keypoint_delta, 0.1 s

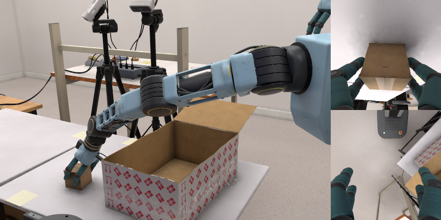R 503 149 1128, 0 100 0, -98 0 -20, 112, tips 19 -66 131, 19 66 131, -19 66 131, -19 -66 131. L -317 595 1130, -45 86 23, -39 4 -92, 70, tips 19 43 132, 19 -43 131, -19 -45 132, -19 45 132. Camera 640, -1 31 95, 100 3 0

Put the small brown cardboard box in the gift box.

R501500499499500501499500501i500500500m500500500 L500504500504498514492500487t500491500i500505500m500511500r500489500
